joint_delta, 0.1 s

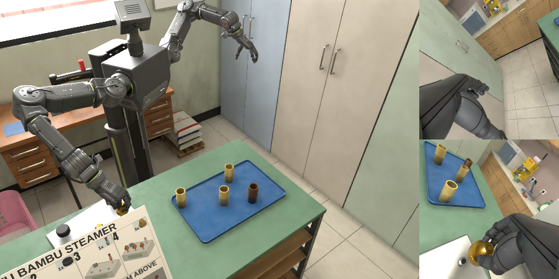R joints 48 117 -68 105 126 -36 -35, 352 -548 148, 1 0 -100, 98 18 1, 19, tips 13 23 104, 19 54 105, 4 54 105, -9 35 47, -18 35 43. L joints 26 118 -15 122 103 -55 27, 413 389 296, 0 0 -100, -100 0 0, 81, tips 13 10 103, 18 -89 104, 3 -90 105, -11 -90 102, -24 -88 86. Torso joints 732. Base. Camera 915 -991 929, -36 70 -62, 89 45 -2

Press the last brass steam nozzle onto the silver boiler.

R504503496498505495493486t503530487i498484494m500485493r500500500l500500500 L501500499500500500500500 B500500500
